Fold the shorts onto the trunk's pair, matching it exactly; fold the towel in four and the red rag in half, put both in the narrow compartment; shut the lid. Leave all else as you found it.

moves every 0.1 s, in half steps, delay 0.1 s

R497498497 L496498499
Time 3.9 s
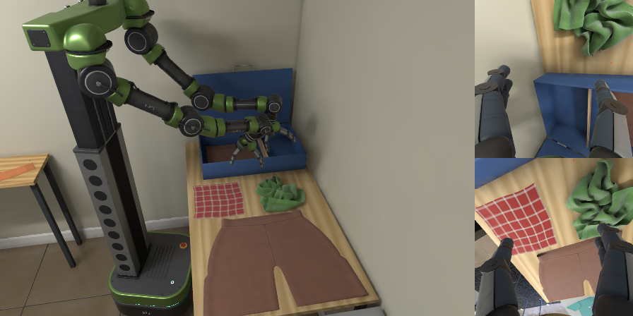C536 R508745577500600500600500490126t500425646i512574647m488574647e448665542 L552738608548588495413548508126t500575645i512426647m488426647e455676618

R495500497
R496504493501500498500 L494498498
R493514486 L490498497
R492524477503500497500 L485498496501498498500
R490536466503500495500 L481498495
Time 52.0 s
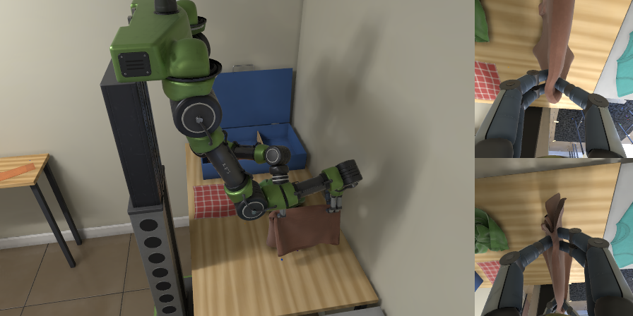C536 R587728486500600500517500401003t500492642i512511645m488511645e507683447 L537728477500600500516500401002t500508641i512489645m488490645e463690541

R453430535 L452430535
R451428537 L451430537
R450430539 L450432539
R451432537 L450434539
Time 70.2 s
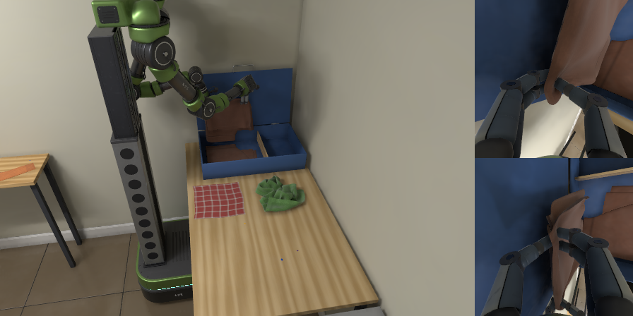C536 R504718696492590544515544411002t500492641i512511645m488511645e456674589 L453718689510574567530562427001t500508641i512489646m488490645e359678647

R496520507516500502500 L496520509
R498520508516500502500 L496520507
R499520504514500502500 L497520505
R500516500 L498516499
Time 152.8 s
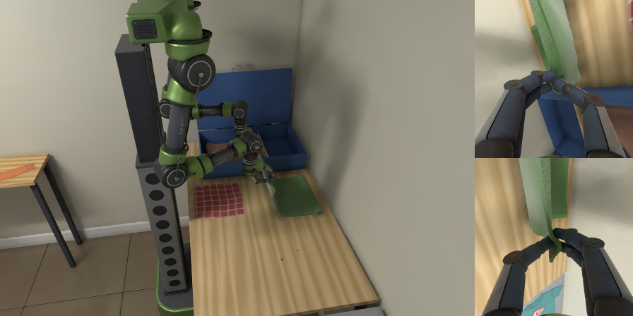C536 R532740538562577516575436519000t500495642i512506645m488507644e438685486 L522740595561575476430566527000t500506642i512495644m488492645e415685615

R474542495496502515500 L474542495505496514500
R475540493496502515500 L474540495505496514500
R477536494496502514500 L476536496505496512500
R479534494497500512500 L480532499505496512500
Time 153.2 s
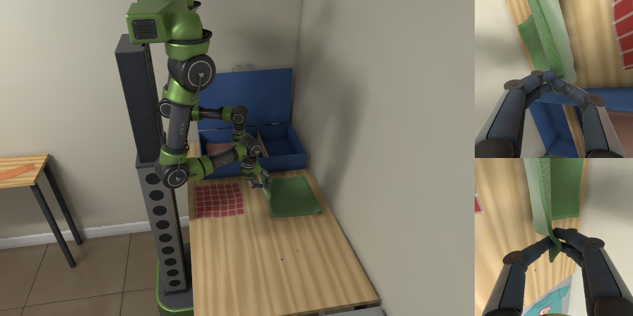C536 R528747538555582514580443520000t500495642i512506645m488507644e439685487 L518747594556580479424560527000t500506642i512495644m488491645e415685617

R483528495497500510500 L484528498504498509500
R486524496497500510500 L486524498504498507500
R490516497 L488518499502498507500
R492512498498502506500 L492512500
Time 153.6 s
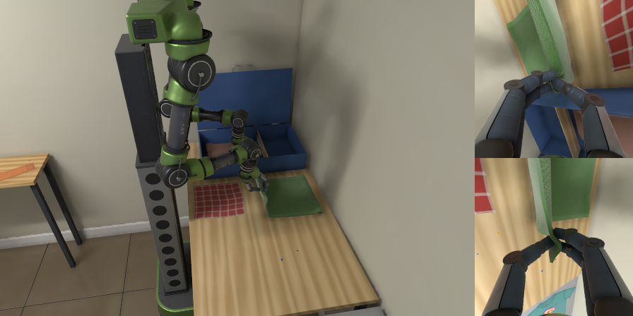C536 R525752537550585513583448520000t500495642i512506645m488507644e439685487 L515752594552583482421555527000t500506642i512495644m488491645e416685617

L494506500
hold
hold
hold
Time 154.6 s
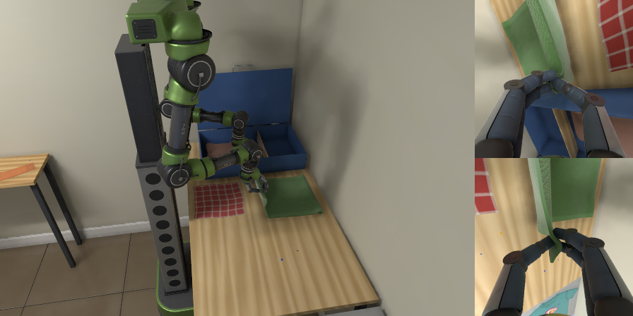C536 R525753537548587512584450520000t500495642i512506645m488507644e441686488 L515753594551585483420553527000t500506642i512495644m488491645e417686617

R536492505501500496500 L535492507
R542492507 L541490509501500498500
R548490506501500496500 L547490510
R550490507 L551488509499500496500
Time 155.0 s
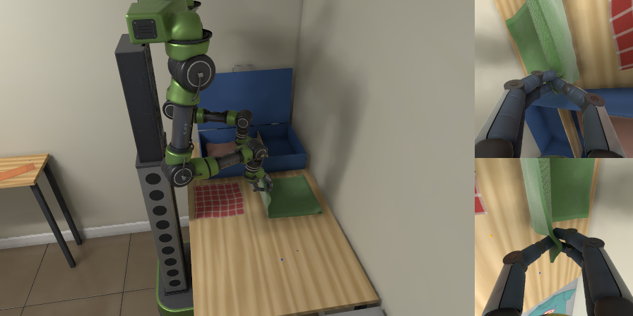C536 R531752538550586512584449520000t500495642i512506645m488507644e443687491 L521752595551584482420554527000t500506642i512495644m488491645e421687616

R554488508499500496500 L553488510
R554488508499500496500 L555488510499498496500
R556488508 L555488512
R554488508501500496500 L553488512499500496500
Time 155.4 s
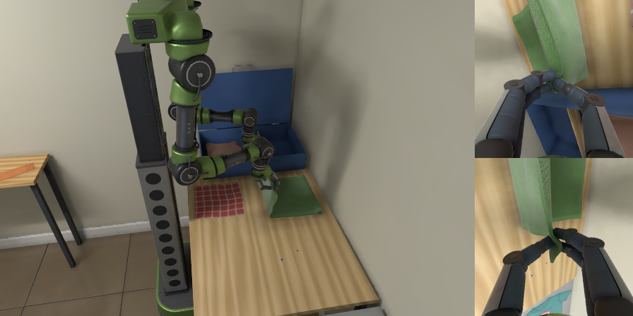C536 R539751540551585512583447520000t500495642i512506645m488507644e449688495 L529751596553583482421556526000t500506642i512495644m488491645e427688614

R552488507501500496500 L551490509
R548488506 L547490508499500496500
R544488505501500496500 L545490508
R538490504 L537490508
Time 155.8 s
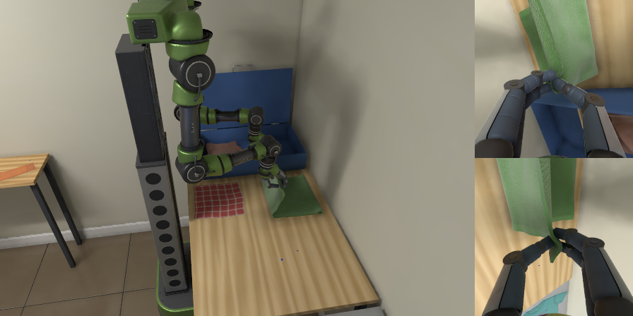C536 R547749541553584513582446519000t500495642i512506645m488507644e455689498 L538749598555582481423558526000t500506642i512495644m488491645e434689612

R532492504 L531490508501500498500
R524492502501500498500 L523492506501500498500
R516494502 L515494504
R508496500
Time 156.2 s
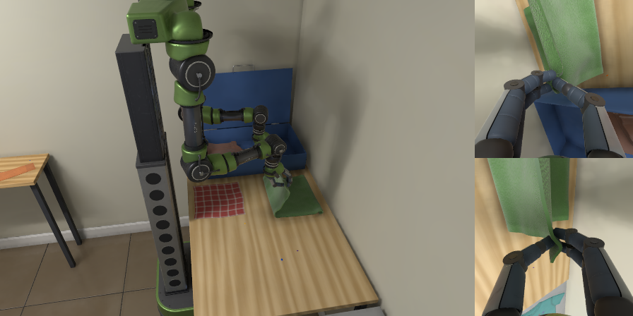C536 R553748542554583513581445519000t500495642i512506645m488507644e459690501 L543748599556581481423559526000t500506642i512495644m488491645e440690612

L501498502
L499498502
L499498502
hold
hold
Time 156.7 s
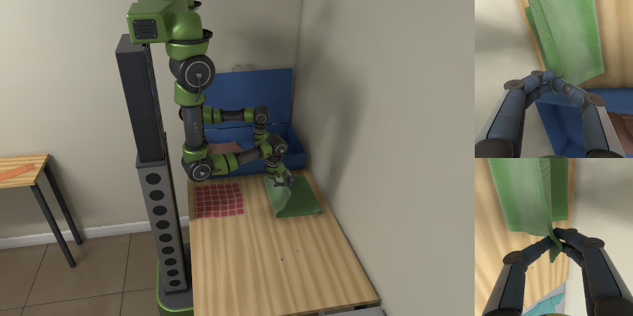C536 R553748542554583513581445519000t500495642i512506645m488507644e460690501 L544748599556581481423559526000t500506642i512495644m488491645e440690612

hold
R500502500 L498504501
R498516499e500518500 L498516501e500518500
R498536499e500536500 L498536501e500536500
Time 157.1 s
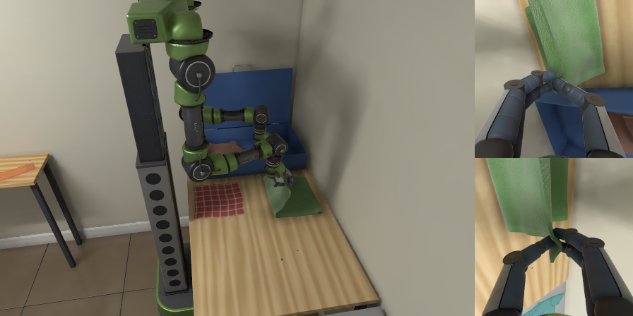C536 R553748542554583513581445519000t500495642i512506645m488507644e460690501 L544748599556581481423559526000t500506642i512495644m488491645e440690612

R499556498e500552500 L498554501e500552500
R499564498e500558500 L498564501e502558501
R501564498e500558500 L499564502e502558501
R498558499e500558500 L500560500e502558501
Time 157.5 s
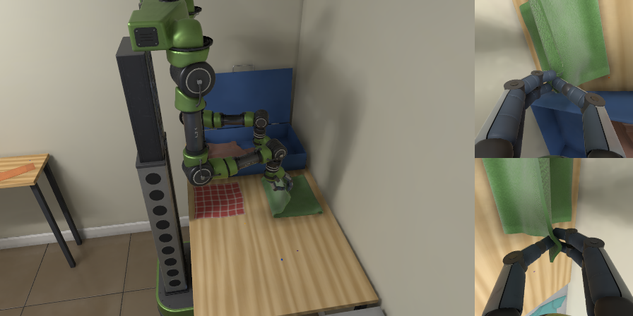C536 R553756542554583513581445519000t500495642i512506645m488507644e460696501 L544756599556581481423559526000t500506642i512495644m488491645e440696612

R498550499e500558500 L500552500e500558500
R498536499e500552500 L498536499e500552500
hold
L498506501
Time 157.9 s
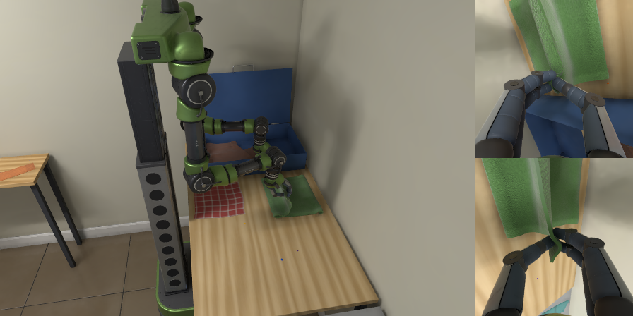C536 R553765542554583513581444519000t500495642i512506645m488507644e460705501 L544765599556581481423559526000t500506642i512495644m488491645e440705612

hold
hold
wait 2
R504500499 L503500503
R508502500 L508502502502498501500
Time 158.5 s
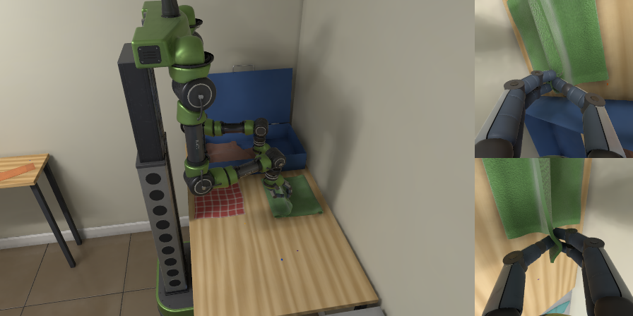C536 R553766542554583513581445519000t500495642i512506645m488507644e460707501 L544766599556581481423559526000t500506642i512495644m488491645e440707612

R518506501499500502500 L517506505501498502500
R526510503 L528508505501496504500
R536514503499502504500 L537512508502496507500
R546516506498502506500 L543516509502496507500
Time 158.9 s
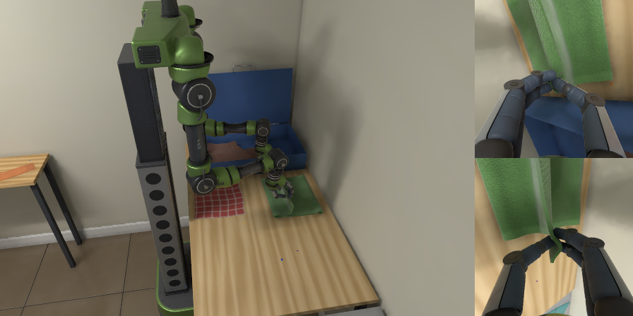C536 R556767543553584513581445519000t500495642i512506645m488507644e462707502 L547767599555582482422558525000t500506642i512495644m488491645e443707611

R550518507498504506500 L549518511504496507500
R554518508498504508500 L553520510502494507500
R554520508 L553520510502494509500
R552520506498502506500 L553520510502494509500
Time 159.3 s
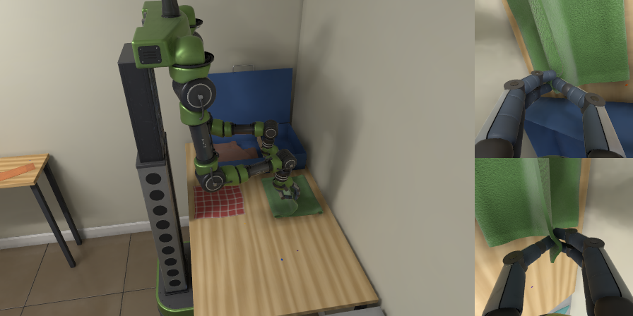C536 R564770544550586511584448518000t500495642i512506645m488507644e470707506 L554770601552584484420554524000t500506642i512495644m488491645e452707611

R548520505498502506500 L549520511502494507500
R544520505498502506500 L545520510502494507500
R540518504498502506500 L539518510503494505500
R538518506499502504500 L535518509503494505500
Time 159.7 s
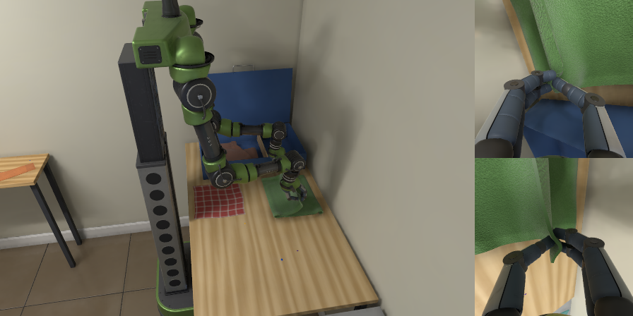C536 R572774545548587510585451518000t500495642i512506645m488507644e480705509 L562774602549586486417551522000t500506642i512495644m488491645e463705610

R536518503499502504500 L533518509
R536520503 L533520509501494504500
R536522503499504504500 L533522509
R536522503 L533522509501494504500
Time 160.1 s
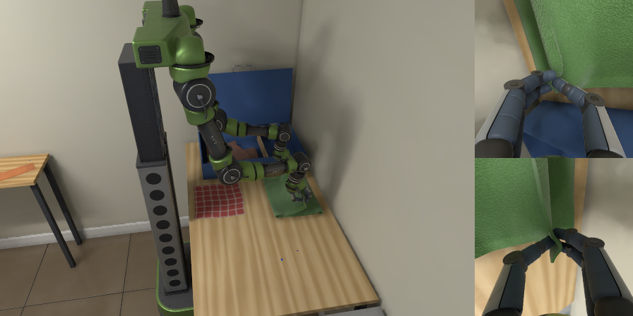C536 R578778546546588510587453517000t500495642i512506645m488507644e489703513 L568777603547587488415549520000t500506642i512495644m488491645e472703610

R534522503499504504500 L533524509
R532522502 L531522508503494503500
R531520502 L529520508
R527518501499502502500 L525518507501496502500
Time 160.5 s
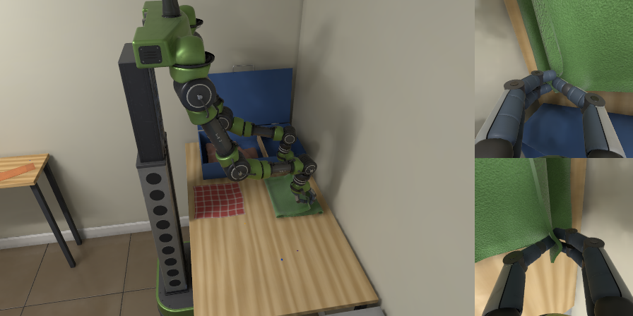C536 R583781547544589509588455516000t500495642i512506645m488507644e495701515 L573781604546588490414547518000t500506642i512495644m488491645e478701610

R523516500 L521514506501496502500
R520512501498502501500 L517512507
R515510500 L513510506501496502500
R511506499 L509506504m500517492
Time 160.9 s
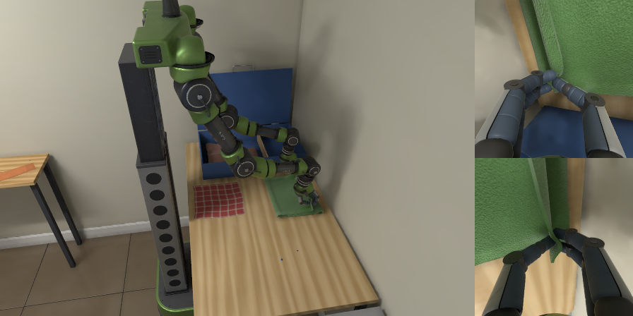C536 R587784548544590508588456515000t500495642i512506645m488507644e501698517 L577784605545589491413546517000t500506642i512495644m488491645e484698610

hold
R503498497500500500500
L499498502i500514493
R499498498
hold
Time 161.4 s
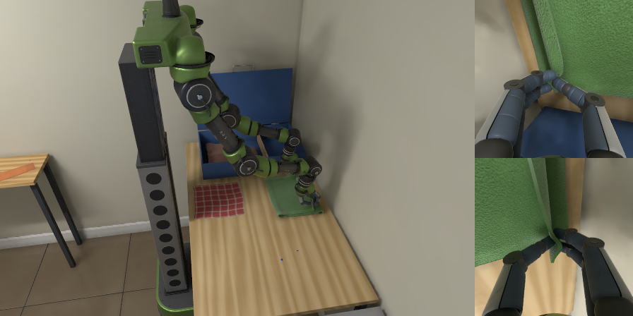C536 R588785548543590508589456515000t500495642i512506645m488507644e503697518 L578785605545589492413546516000t500506642i512495644m488491645e486697610

hold
R505502497 L503502503
R509506498 L510506503
R516512500 L518514503
R522518502 L524518502
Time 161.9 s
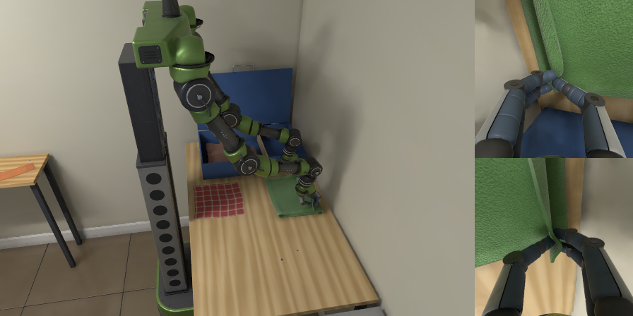C536 R589786548543590508589456515000t500495642i512506645m488507644e505696518 L579786605545589492413546516000t500506642i512495644m488491645e489696610

R525518500 L526518503
R519516499 L522514502
R511508499 L514508502
hold
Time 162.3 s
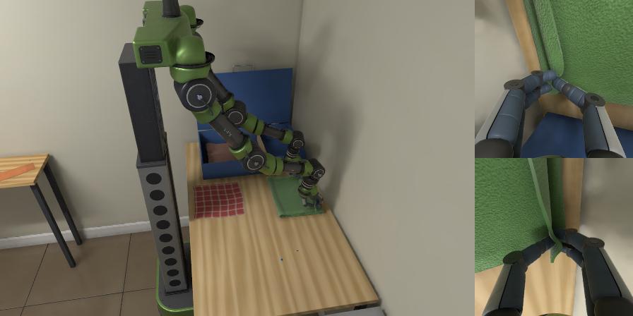C536 R593789548543590508589456515000t500495642i512506645m488507644e510692520 L583789605545589492412546516000t500506642i512495644m488491645e495693609

hold
hold
hold
hold
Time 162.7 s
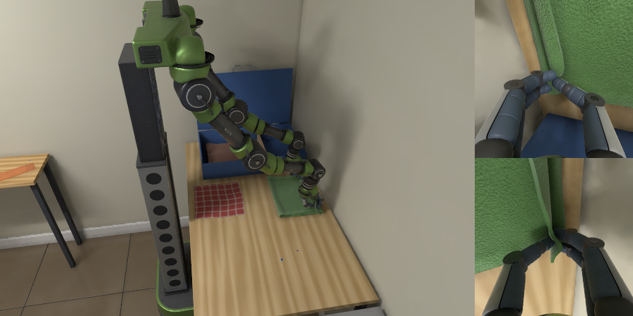C536 R593789548543590507589456515000t500495642i512506645m488507644e512692520 L583789605545589492413546516000t500506642i512495644m488491645e496691609

Rt500516491i500487494m500487494 Lt500484491i500512494m500515493
R502496499t500506497i500495498m500495498 L500496500t500494497i500503498m500507497
R502494499t500492502i500507501m500506501 L502494501499500502500t500508502i500492502m500496501
R504492499499500502500t500489503i500508502m500508502 L504492501t500511503i500490502m500494501
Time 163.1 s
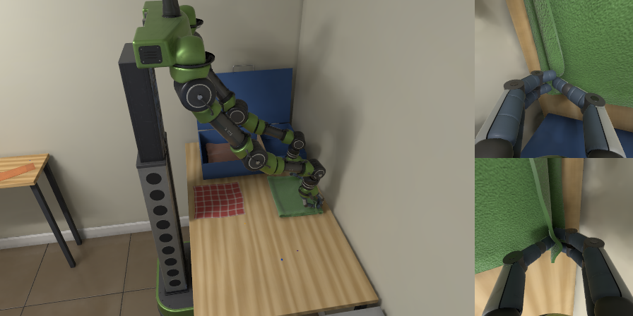C536 R593789548543590507589456515000t500494643i512507645m488507644e512692520 L583789605545589492412546516000t500506642i512494644m488490646e496691609

R506490500t500483503i500514501m500515502 L506490502501500504500t500517504i500483503m500488501
R510488503t500491502i500507501m500507502 L508488502501500504500t500512503i500491502m500494501
R508486502499500502500t500491500i500510500m500509500 L508488502501500504500t500516501i500490501m500491500
R506484502t500497500i500504500m500504500 L506486502t500510500i500497500m500497500
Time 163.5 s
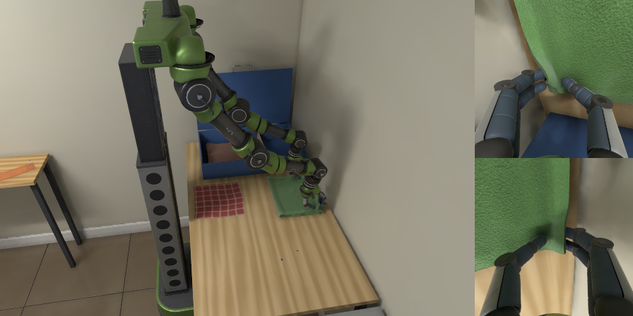C536 R594788548542590507589457515022t500479646i512519647m488519647e513690521 L585788605543590492412544516024t500522646i512481647m488481647e499690609

R502476501t500494500i500507500m500507500 L502478501t500512499i500494500m500493500
R498468499t500496500i500504500m500504500 L496468499
R492454500501500498500t500494500i500506500m500506500 L492454500501500498500t500507499i500494500m500494500
R488442499501500496500i500503500m500503500 L490440499t500501500i500493500m500494500
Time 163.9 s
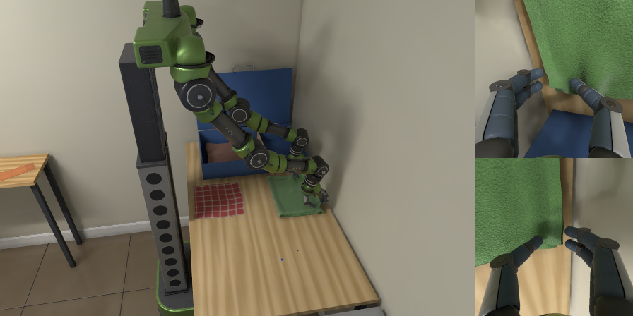C536 R595784549542591507589458515035t500473646i512526647m488525647e513691521 L585785605542590492411543516043t500535645i512475647m488474647e499690609

R486432498t500494500i500506500m500506500 L485432500499500496500t500498500m500495500
R485426496502500494500t500496500i500504500m500504500 L485426500499500496500t500499500i500494499m500494499
R486428496t500495500i500506500m500506500 L485428500498500493500m500496500
R486432496502500494500 L488432499t500503500i500495500m500495500
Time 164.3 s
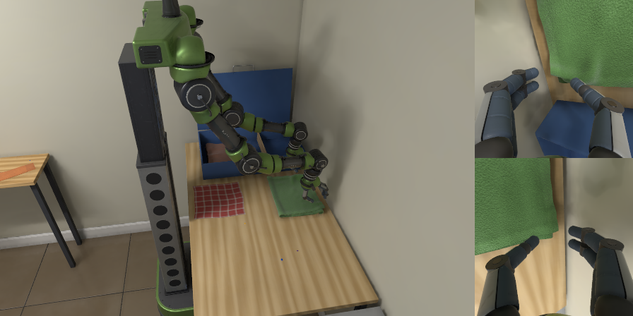C536 R593773548544589508588455515048t500467646i512532647m488532647e504696518 L583773606544589492412545516051t500535645i512467646m488467646e489696610

R490446499t500495500i500505500m500505500 L488446499499500496500t500503500i500496500m500496500
R490460499 L492458500
hold
R496488499
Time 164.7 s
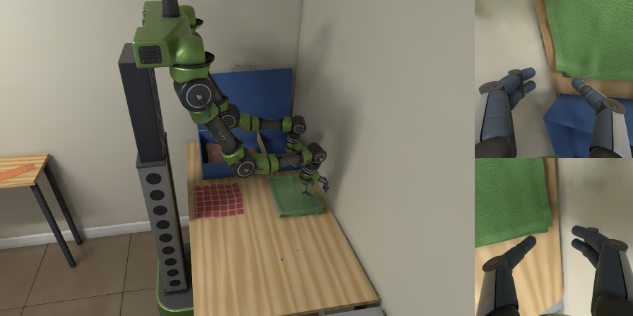C536 R592766548546589508587454515056t500463646i512536647m488536647e501698517 L582766605546588491413547516057t500537645i512463647m488464647e486697610

Rm500501500 L496496499
hold
R498498499
L498498499
R498498501499500498500 L496498499500498500500
R499496502498496499500 L492496498498496499500
